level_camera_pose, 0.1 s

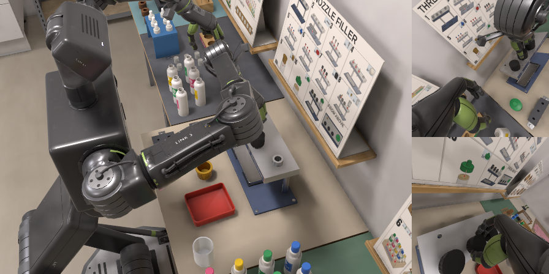R 84 933 917, -1 100 0, 77 1 -64, 33, tips 15 21 125, 24 68 125, 7 70 126, -10 42 57, -22 42 52. L -46 835 1147, -1 100 0, -100 -1 8, 46, tips 16 -16 124, 24 -77 126, 6 -77 125, -10 -40 66, -21 -39 60. Base. Camera 1151, -4 74 67, 100 5 0
R521733479499600500577501436033t500500500i500500500m500500500r500500500l500500500 L489709537499600500400499508046t500500500i500500500m500500500r500500500l500500500 B500500500

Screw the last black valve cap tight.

R521733479500600499541500409018t502523495i499490497m499490496l500500499 L489709537500600500400500508046
